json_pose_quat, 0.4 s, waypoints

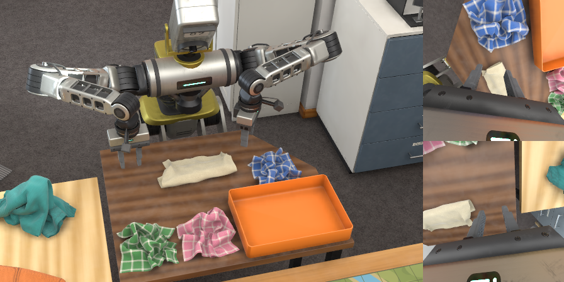R 364 -259 932, 0 -1 -100, 1 -100 1, 37. L 343 106 931, 0 0 -100, 82 -58 0, 49. Base. Camera 1632 -407 2164, -71 22 -67, 28 96 2
{"right": {"position": [0.364, -0.259, 0.932], "rotation": [0.003, 1.000, 0.004, 0.001], "gripper": 0.037}, "left": {"position": [0.343, 0.106, 0.931], "rotation": [0.001, -0.888, -0.460, 0.002], "gripper": 0.049}, "base": [0.000, 0.000, 0.000]}

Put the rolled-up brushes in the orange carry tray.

{"left": {"position": [0.340, 0.029, 0.911], "rotation": [-0.001, -0.780, -0.626, 0.000], "gripper": 0.073}}
